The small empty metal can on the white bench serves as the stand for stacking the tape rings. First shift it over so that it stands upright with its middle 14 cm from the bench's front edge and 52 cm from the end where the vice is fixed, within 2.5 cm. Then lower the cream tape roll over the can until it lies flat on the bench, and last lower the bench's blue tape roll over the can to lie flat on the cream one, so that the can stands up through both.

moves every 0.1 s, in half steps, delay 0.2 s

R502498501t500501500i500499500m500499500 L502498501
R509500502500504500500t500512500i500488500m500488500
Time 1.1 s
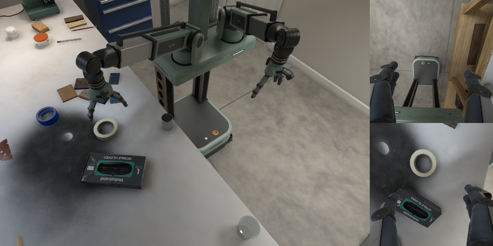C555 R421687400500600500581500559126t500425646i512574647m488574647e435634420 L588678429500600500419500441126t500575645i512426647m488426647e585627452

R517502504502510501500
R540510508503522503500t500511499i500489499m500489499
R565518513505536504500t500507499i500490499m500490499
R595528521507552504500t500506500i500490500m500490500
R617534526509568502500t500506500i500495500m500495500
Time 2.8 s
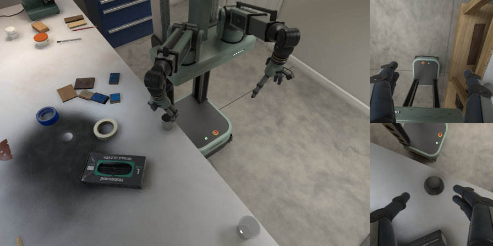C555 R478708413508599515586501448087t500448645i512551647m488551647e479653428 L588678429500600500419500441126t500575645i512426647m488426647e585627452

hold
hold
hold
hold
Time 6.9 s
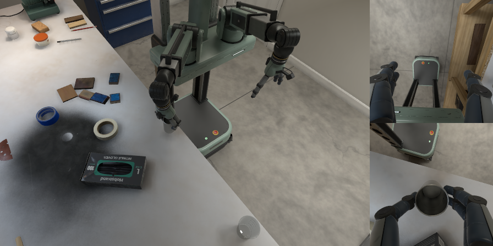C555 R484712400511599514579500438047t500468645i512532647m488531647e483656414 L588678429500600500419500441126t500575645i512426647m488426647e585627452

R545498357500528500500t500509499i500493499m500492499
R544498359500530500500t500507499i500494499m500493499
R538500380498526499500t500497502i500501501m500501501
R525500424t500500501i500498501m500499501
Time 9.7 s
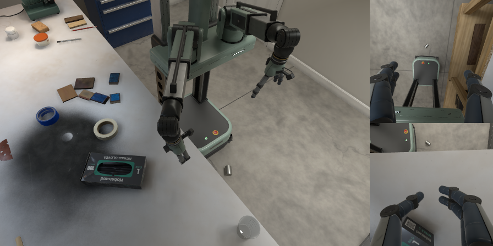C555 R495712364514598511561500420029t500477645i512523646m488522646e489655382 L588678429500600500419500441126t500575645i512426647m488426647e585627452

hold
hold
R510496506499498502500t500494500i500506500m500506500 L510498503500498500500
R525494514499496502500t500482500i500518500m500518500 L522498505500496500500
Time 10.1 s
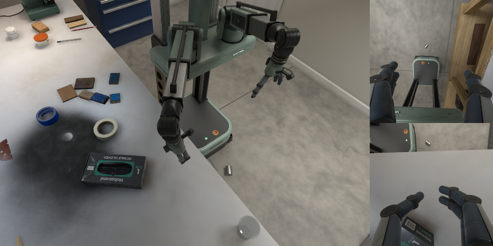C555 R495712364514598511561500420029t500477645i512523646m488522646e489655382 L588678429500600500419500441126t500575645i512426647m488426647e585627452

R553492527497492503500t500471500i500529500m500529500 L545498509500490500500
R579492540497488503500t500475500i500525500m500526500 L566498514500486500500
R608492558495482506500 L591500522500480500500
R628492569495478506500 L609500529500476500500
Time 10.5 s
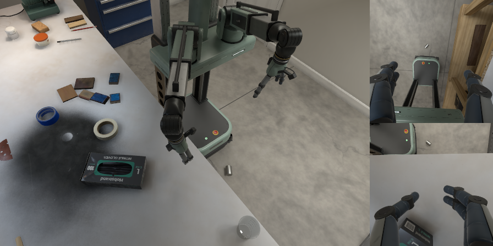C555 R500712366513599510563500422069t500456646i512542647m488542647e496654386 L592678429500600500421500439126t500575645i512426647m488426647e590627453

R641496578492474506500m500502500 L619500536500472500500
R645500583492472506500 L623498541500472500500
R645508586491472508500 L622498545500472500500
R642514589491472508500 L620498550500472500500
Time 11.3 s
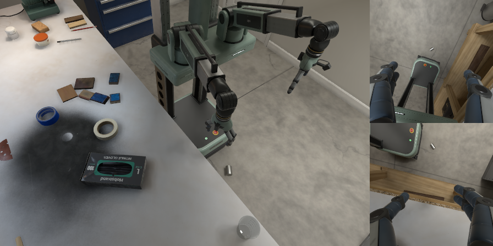C555 R544714392502600503583500444090t500446646i512553647m488553647e537657415 L629678442499600500442499418126t500575645i512426647m488426647e621627464

R620560599489472504500 L572498542501482498500
R613570601489472504500 L555498534500486500500
R605578602489472504500 L534498521
R598586601489472504500 L518498513
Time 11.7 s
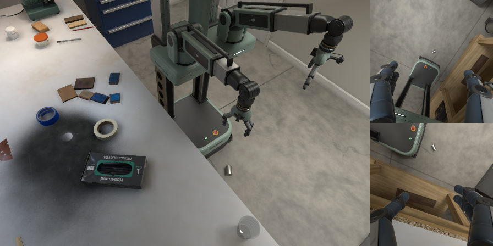C555 R565723408498600496591500458090t500446646i512553647m488553647e554665433 L644679450500600500453500412126t500575645i512426647m488426647e632627470

R589594602489474504500 L508498506501498498500
R582602601489474501500 L503498503
R576608602489476501500
R569614601489478501500
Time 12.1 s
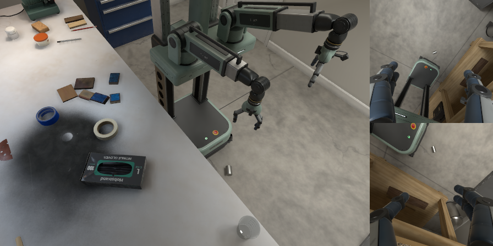C555 R581737424496599489596501473090t500446646i512553647m488553647e566677450 L647679452500600500456500410126t500575645i512426647m488426647e634627471

R562616600490480499500
R553618595492480501500
R546610588493482499500
R536600578494484500500
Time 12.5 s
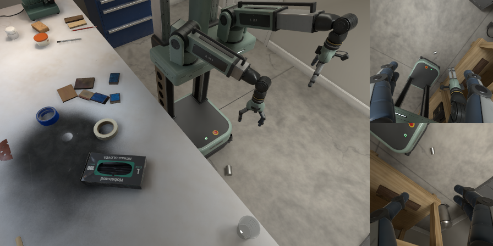C555 R592756440497598482599500485090t500446646i512553647m488553647e574693466 L647679453500600500456500410126t500575645i512426647m488426647e633627471

R528582563496488499500
R521562547496492499500
R512540529498494499500
R507522516
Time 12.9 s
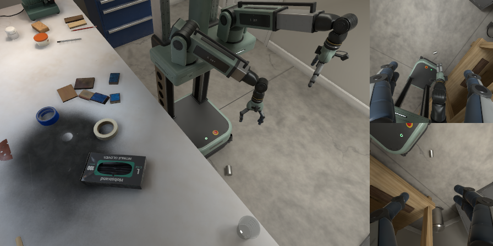C555 R598773453498598478600500494090t500446646i512553647m488553647e578705476 L647679453500600500456500410126t500575645i512426647m488426647e633627471

hold
hold
hold
hold
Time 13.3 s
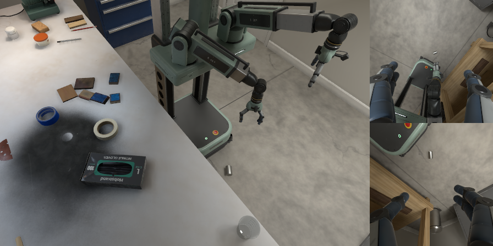C555 R600777456499597478600500496090t500446646i512553647m488553647e579707478 L647679453500600500456500410126t500575645i512426647m488426647e633627471

R500498500
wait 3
R500500500
R500504500 L498504499
R500512500e500514503 L498510499e500512500
R500520500e500522503 L498520499e500522500
R500530500e499532502 L500528500e502530501
R500536500e499538502 L500536500e502538501
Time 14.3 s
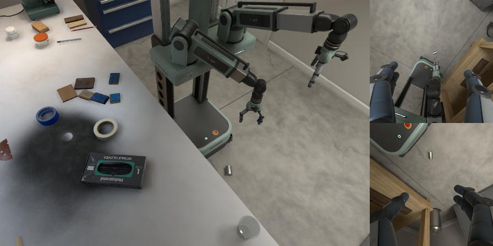C555 R600778456499597478600500496090t500446646i512553647m488553647e579709478 L647680452500600500456500410126t500575645i512426647m488426647e633629471

R500544500e500546500 L500544500e502546501
R500552500e499554502 L500554500e502556501
R500560500e500560500 L500560500e499560502
R498562499e500562500 L500562500e500562500
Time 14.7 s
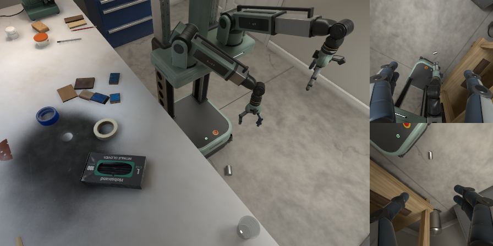C555 R600785456499597478600500496090t500446646i512553647m488553647e579716478 L647686452500600500456500410126t500575645i512426647m488426647e633636471

R498558499e500558500 L500556500e500558500
R498554499e499556502 L498554499e500556500
R499556502e500556503 L498556499e502558501
R500552500e500554503 L498552499e500554500
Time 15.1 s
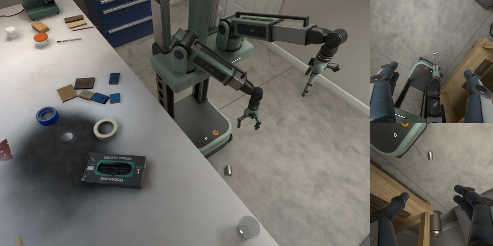C555 R600795456499597478600500496090t500446646i512553647m488553647e579726478 L647696452500600500456500410126t500575645i512426647m488426647e633645471

R500552500e502554501 L500552500e500554500
R500552500e500554500 L500552500e502554501
R500554500e499556502 L500554500e502556501
R500550500e499552502 L500550500e502552501
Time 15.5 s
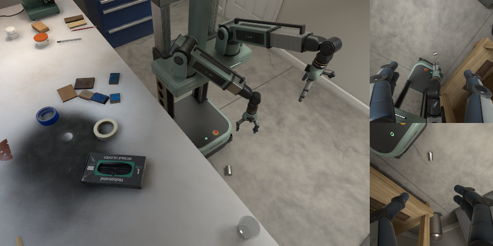C555 R600804456499597478600500496090t500446646i512553647m488553647e579735478 L647705452500600500456500410126t500575645i512426647m488426647e633655471

R500548500e499548502 L500548500e500550503
R500544500e499546502 L500544500e499546502
R500548500e499550502 L500548500e500550500
R500546500e499548502 L500546500e500548500
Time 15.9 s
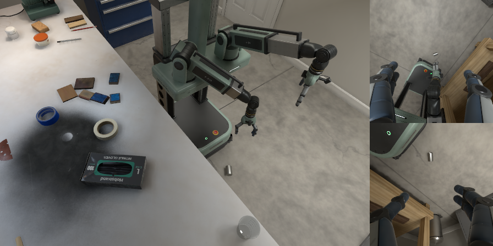C555 R600812456499597478600500496090t500446646i512553647m488553647e579743478 L647714452500600500456500410126t500575645i512426647m488426647e633663471

R500542500e499544502 L498542499e500544500
R498538499e499540502 L498538499e500540500
R498538499e499540502 L498538499e500540500
R498540499e499542502 L500540500e500542500
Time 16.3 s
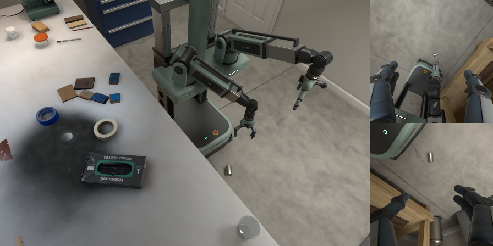C555 R600820456499597478600500496090t500446646i512553647m488553647e579751478 L647721452500600500456500410126t500575645i512426647m488426647e633670471

R500540500e499542502 L500540500e502544501
R500544500e500546503 L500544500e502546501
R500544500e500546503 L500544500e502546501
R500542500e500544503 L500542500e500544500
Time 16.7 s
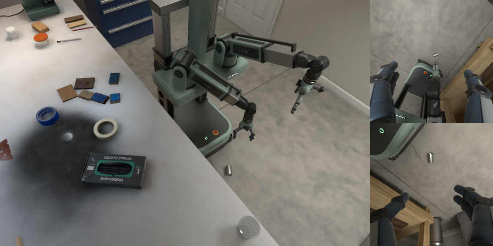C555 R600827456499597478600500496090t500446646i512553647m488553647e579758478 L647728452500600500456500410126t500575645i512426647m488426647e633677471

R500544500e499546502 L500544500e500546500
R500544500e499546502 L500544500e500546500
R500542500e499544502 L500542500e499544502
R500544500e499546502 L500544500e500546503
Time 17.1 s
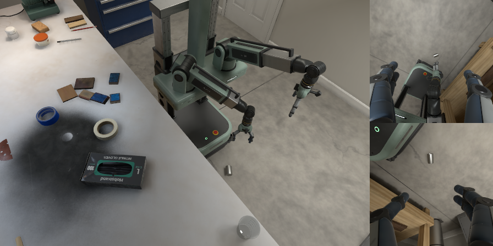C555 R600834456499597478600500496090t500446646i512553647m488553647e579765478 L647736452500600500456500410126t500575645i512426647m488426647e633685471

R500548500e499552502 L498548499e500550500
R500554500e499556502 L498554499e500556500
R500552500e499554502 L498552499e499554502
R500552500e499554502 L500554500e499554502
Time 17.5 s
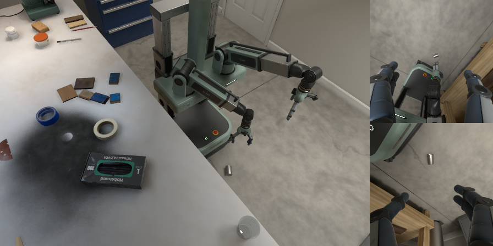C555 R600842456499597478600500496090t500446646i512553647m488553647e579773478 L647743452500600500456500410126t500575645i512426647m488426647e633693471

R500550500e499552502 L500550500e500552503
R500554500e499554502 L500554500e500556503
R500554500e499554502 L500552500e500554503
R500550500e499550502 L500548500e499550502
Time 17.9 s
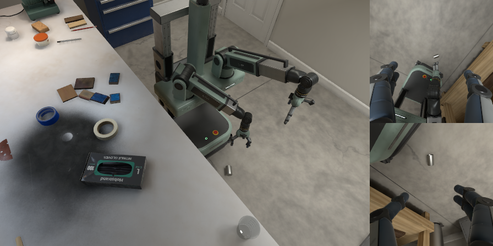C555 R600851456499597478600500496090t500446646i512553647m488553647e579782478 L647752452500600500456500410126t500575645i512426647m488426647e633702471

R498544499e499546502 L500544500e499546502
R498546499e499550502 L500548500e499550502
R498552499e499556502 L500554500e499556502
R500556500e500558503 L500556500e499558502
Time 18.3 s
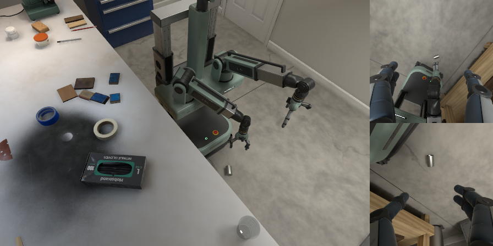C555 R600859456499597478600500496090t500446646i512553647m488553647e579790478 L647761452500600500456500410126t500575645i512426647m488426647e633710471

R500558500e500560503 L500556500e499558502
R500554500e500556503 L499554502e499556502
R500548500e499552502 L497548500e499550502
R500540500e499544502 L498540499e500544500
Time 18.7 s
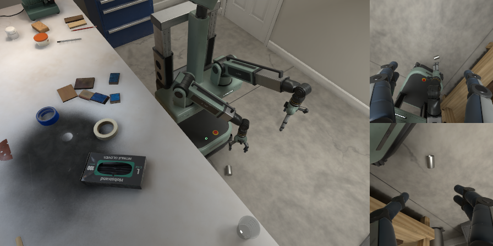C555 R600868456499597478600500496090t500446646i512553647m488553647e579800478 L647770452500600500456500410126t500575645i512426647m488426647e634719471

R500532500 L498532499
R500524500e500526503 L500524500e500526500
R500514500 L500514500
hold
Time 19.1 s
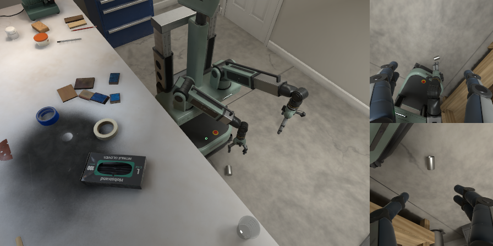C555 R600875456499597478600500496090t500446646i512553647m488553647e579806478 L647777452500600500456500410126t500575645i512426647m488426647e633725471

hold
L500502500
hold
R500500500
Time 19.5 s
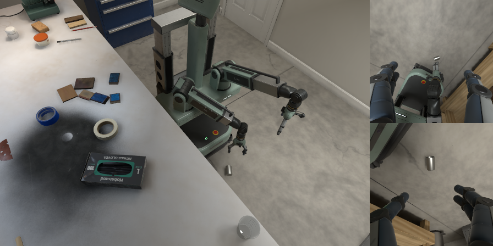C555 R600876456499597478600500496090t500446646i512553647m488553647e579807478 L647778452500600500456500410126t500575645i512426647m488426647e633726471

hold
hold
R500504500e502506501 L500502500e500504500
R500512500 L500510500
R500522500e502524501 L500522500e500524500
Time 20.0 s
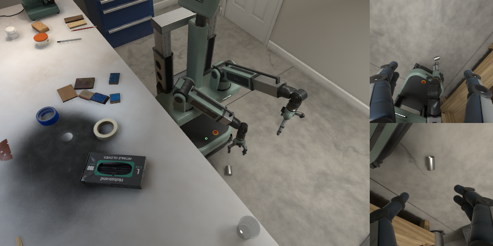C555 R600877456499597478600500496090t500446646i512553647m488553647e579807478 L647778452500600500456500410126t500575645i512426647m488426647e633727471

R500534500e502534501 L500534500e500534500
R500546500e502546501 L500546500e499548502
R500556500e502556501 L500556500e499556502
R500562500e500562500 L500562500e499562502
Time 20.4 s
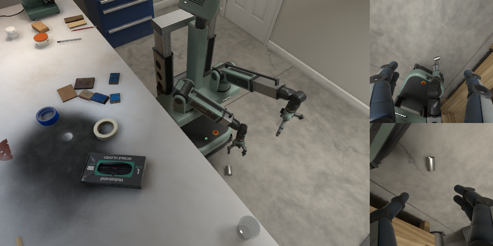C555 R600882456499597478600500496090t500446646i512553647m488553647e579812478 L647783452500600500456500410126t500575645i512426647m488426647e634732471

R500564500e500564500 L498564499e499564502
R500560500e500560500 L498560499e502562501
R500556500e500558500 L498556499e500558500
R500554500e499556502 L500554500e500556500
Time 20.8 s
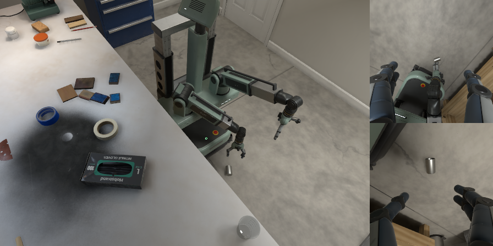C555 R600892456499597478600500496090t500446646i512553647m488553647e579823478 L647794452500600500456500410126t500575645i512426647m488426647e633742471

R500552500e499554502 L500552500e502554501
R500550500e499552502 L500550500e502552501
R498550499e499550502 L500550500e500552503
R498548499e499550502 L500548500e500550500
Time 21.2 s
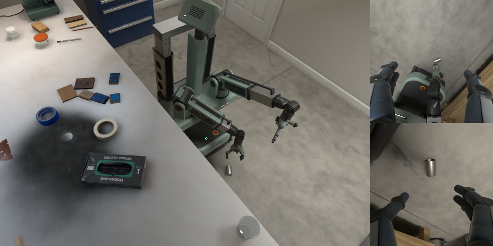C555 R600901456499597478600500496090t500446646i512553647m488553647e579832478 L647803452500600500456500410126t500575645i512426647m488426647e633751471

R498548499e499550502 L500548500e500550500
R500548500e499550502 L500548500e500550500
R500544500e500546503 L500544500e500546500
R500544500e500546503 L500544500e500546500
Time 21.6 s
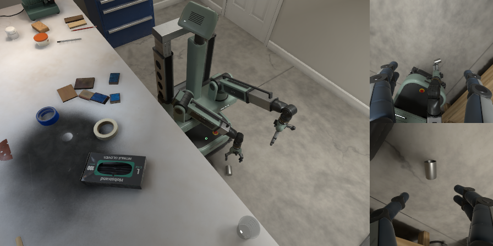C555 R600910456499597478600500496090t500446646i512553647m488553647e579840478 L647811452500600500456500410126t500575645i512426647m488426647e633759471

R500544500e500546503 L500544500e500546500
R500546500e500548503 L500546500e502548501
R500548500e499550502 L500548500e500550500
R500546500e499548502 L500546500e500548500
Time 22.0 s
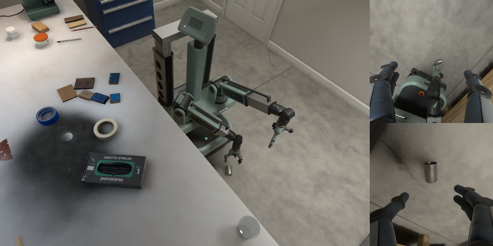C555 R600917456499597478600500496090t500446646i512553647m488553647e579847478 L647819452500600500456500410126t500575645i512426647m488426647e633767471

R500542500e499544502 L498542499e500544500
R500538500e499540502 L498536499e500540500
R500540500e499542502 L498540499e502544501
R500546500e499548502 L500546500e499548502
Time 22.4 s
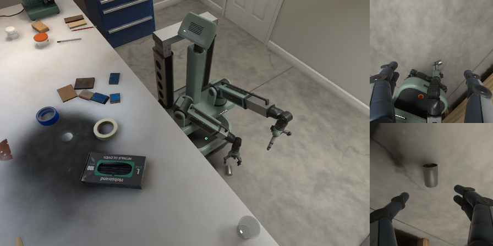C555 R600925456499597478600500496090t500446646i512553647m488553647e579855478 L647826452500600500456500410126t500575645i512426647m488426647e633774471

R500550500e499552502 L500550500e502552501
R500548500e499550502 L500548500e500550503
R500542500e499544502 L500542500e499546502
R500532500e499536502 L500532500e500536500
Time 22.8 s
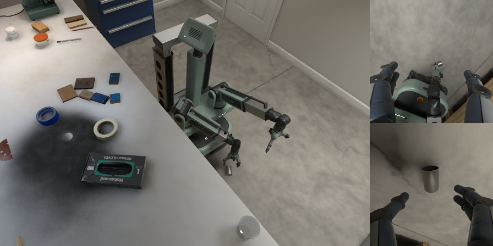C555 R600932456499597478600500496090t500446646i512553647m488553647e579863478 L647834452500600500456500410126t500575645i512426647m488426647e633782471

R500518500 L500518500
hold
hold
hold
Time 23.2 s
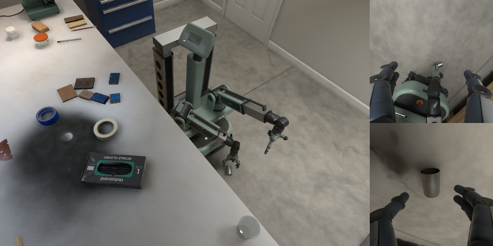C555 R600936456499597478600500496090t500446646i512553647m488553647e579867478 L647838452500600500456500410126t500575645i512426647m488426647e634786471

R500508500t500507500i500495500m500495500
R500518500497500500500
R500538497t500505500i500495500m500495500
R500554497i500495500m500495500
R498566499
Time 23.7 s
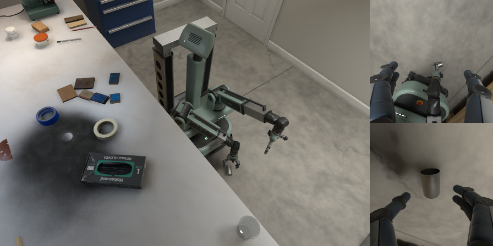C555 R600938456499597477600500496081t500451646i512549647m488549647e579869478 L647838452500600500456500410126t500575645i512426647m488426647e634787471

R500568500498500499500t500501500
R500562500t500499500i500499500m500499500
R500550500t500502500i500497500m500497500
R501532498i500499500m500499500
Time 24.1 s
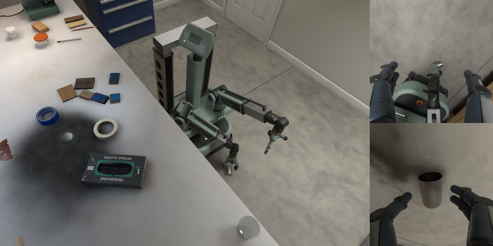C555 R600949455499597476600500496076t500452646i512545647m488546647e580879478 L647838452500600500456500410126t500575645i512426647m488426647e634787471

R500518500t500505500i500496500m500496500
Rt500501500i500501500m500501500
hold
R500500500
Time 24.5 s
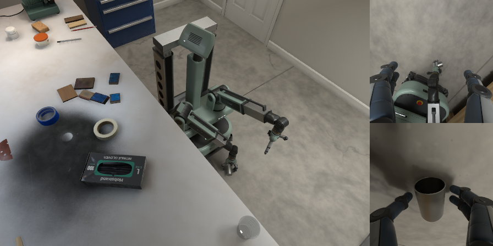C555 R600954455499597476600500496072t500455646i512543647m488543647e580882478 L647838452500600500456500410126t500575645i512426647m488426647e634787471

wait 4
R498500499
hold
hold
R500500500t500511500i500488500m500488500
R500502500
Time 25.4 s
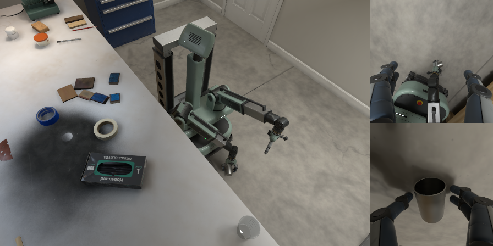C555 R600955455499597476600500496074t500454646i512545647m488545647e580883478 L647838452500600500456500410126t500575645i512426647m488426647e634787471

Rt500511500i500488500m500488500
Rt500512500i500488500m500488500
Rt500512500i500488500m500488500
Rt500503499i500499499m500498499
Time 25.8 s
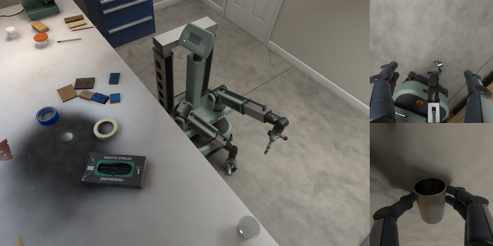C555 R600955455499597476600500496049t500466646i512532647m488532647e580883478 L647838452500600500456500410126t500575645i512426647m488426647e634787471

Rt500507497i500497498m500495498
Rt500513496i500493498m500491497
hold
Rt500514497i500490498m500488498
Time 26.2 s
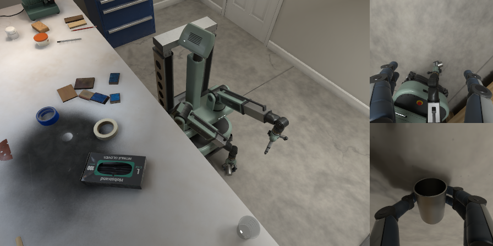C555 R600955455499597476600500496046t500468645i512530646m488532646e580883478 L647838452500600500456500410126t500575645i512426647m488426647e634787471

R500496500
R500492500e500494503 L500492500e500494500
R500484500e502486501 L500486500e500486500
R500476500e502478501 L500476500e500476500
